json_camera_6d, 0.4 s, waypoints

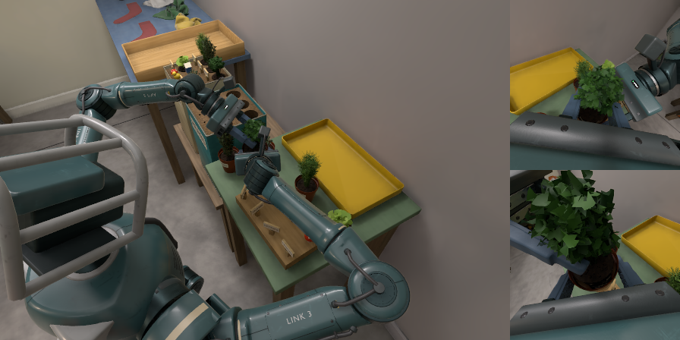R 0 -49 819, -6 -31 95, 99 -10 4, 67. L 0 -87 772, 80 58 15, -40 70 -59, 40. Base. Camera 770, -5 -66 -75
{"right": {"position": [0.000, -0.049, 0.819], "rotation": [-0.079, -0.945, -0.316, 0.995, -0.095, 0.036], "gripper": 0.067}, "left": {"position": [0.000, -0.087, 0.772], "rotation": [0.448, -0.406, -0.796, -0.404, 0.703, -0.585], "gripper": 0.040}, "base": [0.000, 0.000, 0.000]}

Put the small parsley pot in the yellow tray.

{"right": {"position": [0.002, -0.031, 0.840], "rotation": [-0.079, -0.945, -0.317, 0.995, -0.095, 0.035], "gripper": 0.061}, "left": {"position": [-0.002, -0.113, 0.743], "rotation": [0.448, -0.406, -0.797, -0.405, 0.703, -0.585], "gripper": 0.037}, "base": [0.000, 0.000, 0.000]}
